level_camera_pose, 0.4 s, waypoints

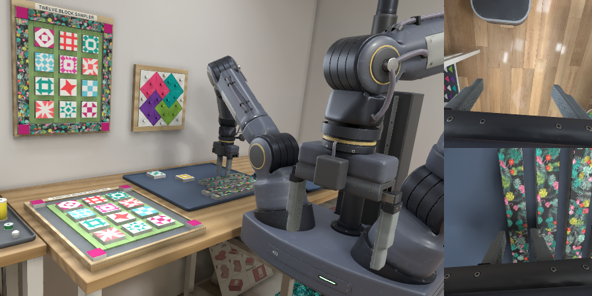R 42 380 1407, 0 100 0, 70 0 -71, 39. L 164 192 425, 0 100 0, 70 0 -71, 110. Base. Camera 421, 2 19 98, 100 -9 0
R510595602500600500570500429039 L541548356500600500570500429110 B500500500

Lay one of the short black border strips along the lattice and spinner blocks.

R510599602
